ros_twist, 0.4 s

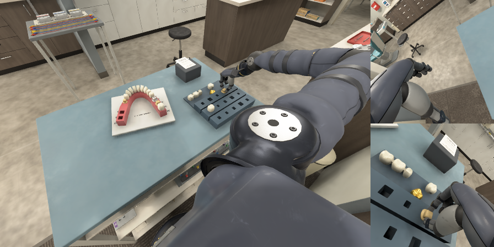R 328 -685 57, 0 0 -100, 97 -25 0, 4, tips 15 31 124, 16 57 125, 7 44 72, -10 41 64, -21 39 57. L 460 239 310, 0 0 -100, -100 0 0, 96, tips 15 12 123, 21 -106 124, 4 -106 125, -13 -107 122, -28 -104 102. Base. Head -52 52. Camera 97 -59 568, 38 -48 -79, -78 -62 0

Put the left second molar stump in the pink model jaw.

right_twist: {linear: {x: 0.000, y: 0.000, z: 0.025}, angular: {x: 0.00, y: 0.00, z: 0.00}}
right_gripper: {position: 0.000}
right_thumb: {thumb_x: 0.000, thumb_y: 0.000, thumb_z: 0.000}
right_index: {index_x: 0.000, index_y: 0.000, index_z: 0.000}
right_middle: {middle_x: 0.000, middle_y: 0.001, middle_z: -0.011}
right_ring: {ring_x: 0.000, ring_y: 0.000, ring_z: -0.010}
right_little: {little_x: 0.000, little_y: 0.003, little_z: -0.004}
left_twist: {linear: {x: 0.000, y: 0.000, z: 0.000}, angular: {x: 0.00, y: 0.00, z: 0.00}}
left_gripper: {position: 0.096}
left_thumb: {thumb_x: 0.000, thumb_y: 0.000, thumb_z: 0.000}
left_index: {index_x: 0.000, index_y: 0.000, index_z: 0.000}
left_middle: {middle_x: 0.000, middle_y: 0.000, middle_z: 0.000}
left_ring: {ring_x: 0.000, ring_y: 0.000, ring_z: 0.000}
left_little: {little_x: 0.000, little_y: 0.000, little_z: 0.000}
cmd_vel: {linear: {x: 0.000, y: 0.000}, angular: {z: 0.000}}
head: {pan: 0.00, tilt: 0.00}
